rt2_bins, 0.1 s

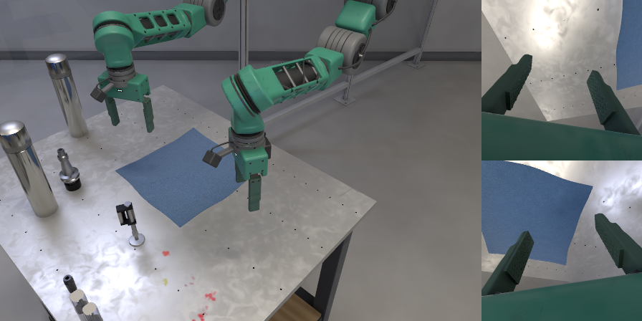R 486 -87 176, -1 0 -100, 47 -88 0, 91. L 450 295 168, -1 1 -100, -47 -88 0, 81. Base. Camera 893 720 770, -54 -54 -64, -71 71 0

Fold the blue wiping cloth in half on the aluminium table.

0 131 123 119 128 128 157 131 135 110 120 129 128 99 155 128 128 128
